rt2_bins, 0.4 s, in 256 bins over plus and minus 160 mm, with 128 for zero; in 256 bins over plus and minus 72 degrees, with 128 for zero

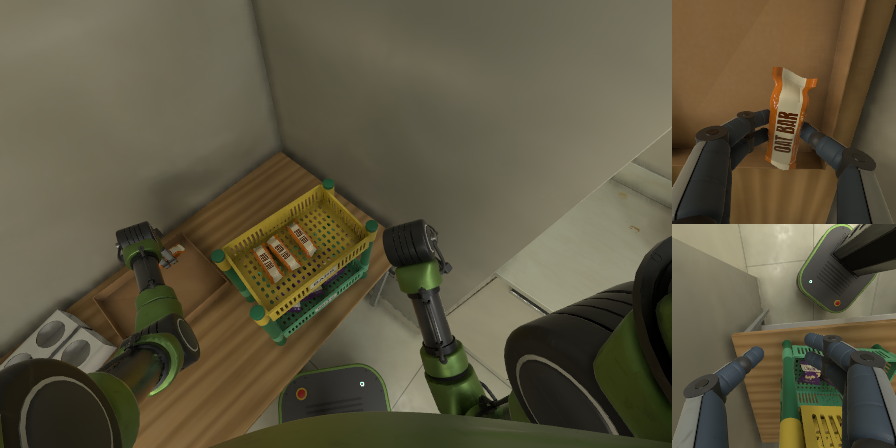R 365 -225 268, -1 0 -100, -64 77 0, 44, tips 0 -31 146, 12 30 146, -12 30 147. L 580 478 66, 0 0 -100, 81 59 0, 26, tips 0 22 145, 12 -20 147, -12 -22 147. Base. Camera 100 -9 971, 50 -7 -86, -14 -99 0

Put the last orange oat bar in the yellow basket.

0 128 128 128 128 128 128 166 128 128 128 128 128 128 128 128 128 128 114 149 104 128 161 231 128 128 128 128 128 128 128 128 128 128 128 128
